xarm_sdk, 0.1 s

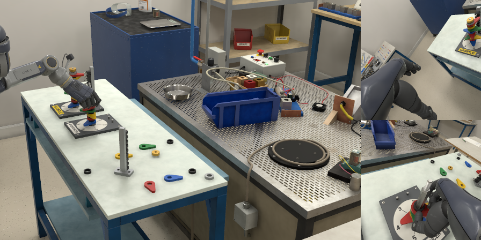R 542 -431 96, 37 -18 -91, -44 -90 0, 14, tips 17 26 107, 17 67 108, 6 44 68, -10 42 60, -21 40 55. L 492 -50 341, 0 0 -100, -100 0 0, 96, tips 15 12 123, 21 -106 124, 4 -106 125, -13 -107 122, -28 -104 102. Base. Camera -1335 -691 886, 91 -5 -41, -5 -100 2
right.set_servo_cartesian([541.8, -431.0, 96.5, 180.0, -24.0, -25.9])
right.set_gripper_position(126)
right.move_thumb(17.3, 26.2, 106.6)
right.move_index(17.4, 67.4, 108.0)
right.move_middle(6.3, 43.5, 68.1)
right.move_ring(-9.8, 41.7, 60.4)
right.move_little(-21.0, 40.3, 54.7)
left.set_servo_cartesian([491.8, -49.8, 341.2, 179.8, 0.1, -89.9])
left.set_gripper_position(850)
left.move_thumb(15.0, 12.0, 123.1)
left.move_index(21.1, -105.6, 124.2)
left.move_middle(3.9, -106.2, 125.3)
left.move_ring(-12.6, -106.9, 121.5)
left.move_little(-28.2, -104.4, 102.2)
base.move(0.0, 0.0, 0.0)

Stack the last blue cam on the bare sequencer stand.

right.set_servo_cartesian([516.5, -430.7, 108.9, 179.9, -24.1, -25.9])
right.set_gripper_position(236)
right.move_thumb(15.8, 17.1, 107.1)
right.move_index(16.4, 76.5, 108.0)
right.move_middle(6.3, 43.5, 71.6)
right.move_ring(-9.9, 40.7, 62.9)
right.move_little(-21.0, 40.3, 56.7)
left.set_servo_cartesian([491.6, -49.7, 341.6, 179.9, 0.0, -89.9])
base.move(0.1, 0.1, 0.0)
